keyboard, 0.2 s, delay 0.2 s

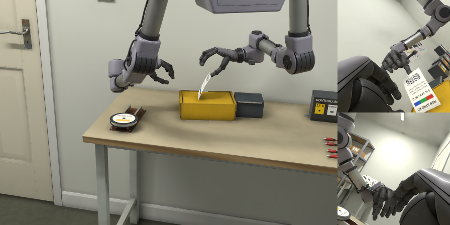R 175 570 1803, -72 66 -20, -68 -74 -1, 49, tips 15 9 124, 23 72 125, 5 72 125, -13 73 121, -34 78 110. L 16 617 1787, 72 67 20, -64 74 -18, 16, tips 15 -31 125, 22 -61 125, 5 -62 125, -12 -61 122, -32 -65 109. Base. Camera 777, 1 40 92, 100 -3 0

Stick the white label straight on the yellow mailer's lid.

R> d14 f18 x7 index 0 -3 0 middle 0 -3 0 ring 0 -3 0 little 0 -2 0 L> d14 f7 w3 x12 thumb 1 -6 -2 index 0 3 -1 middle 0 1 -1 little 1 2 0
